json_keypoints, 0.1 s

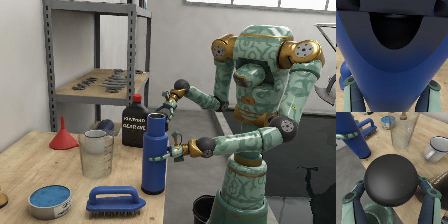R 326 -228 160, 76 10 -65, 13 -99 0, 67, tips 0 -40 97, 0 38 97. L 510 -59 128, 74 -65 -17, -66 -75 0, 62, tips 0 37 97, 0 -36 97. Camera 1040 547 520, -67 -68 -30, -73 68 6
{"right": {"points": [235.5, -240.1, 237.6, 320.7, -185.3, 160.0, 332.1, -271.6, 160.3], "thumb": [0.0, -40.0, 96.8], "index": [0.0, 38.0, 96.9]}, "left": {"points": [420.8, 19.1, 148.7, 482.7, -89.6, 127.8, 536.8, -27.8, 127.7], "thumb": [0.0, 37.3, 97.2], "index": [0.0, -35.8, 96.9]}}

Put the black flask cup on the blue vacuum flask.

{"right": {"points": [263.6, -222.1, 279.5, 349.8, -174.5, 202.0, 359.3, -246.1, 202.2], "thumb": [0.0, -26.3, 97.8], "index": [0.0, 15.0, 95.9]}, "left": {"points": [420.8, 19.2, 148.7, 487.7, -83.8, 127.7, 531.8, -33.3, 127.6], "thumb": [0.0, 4.5, 93.2], "index": [0.0, 16.9, 71.9]}}
